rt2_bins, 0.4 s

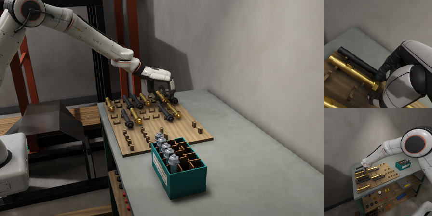R 792 205 41, 22 -1 -97, 97 -8 22, 14, tips 21 42 176, 22 93 178, 9 61 104, -14 57 93, -30 55 84. Base. Camera 284 -982 553, 35 85 -40, 92 -39 -3

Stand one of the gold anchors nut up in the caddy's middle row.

0 131 128 127 128 128 128 244 128 133 127 128 124 128 128 128 128 128 128 128 128 128 128 128 128 128
